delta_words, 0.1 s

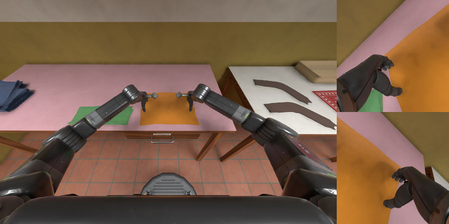R 140 561 489, 1 100 0, 0 0 100, 73, tips 15 3 125, 21 91 125, 4 90 125, -13 91 121, -27 89 109. L -153 563 486, 0 100 0, 0 0 -100, 73, tips 15 -3 124, 21 -91 125, 4 -91 125, -12 -91 121, -27 -91 108. Base. Head 0 52. Camera 1411, 0 80 60, 100 0 0

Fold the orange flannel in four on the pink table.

R down 4 close 1t500500500i500499500m500500500r500500500l499503499 L down 4 close 1t500500500i500500500r500500500l500501500 B500500500 E500500
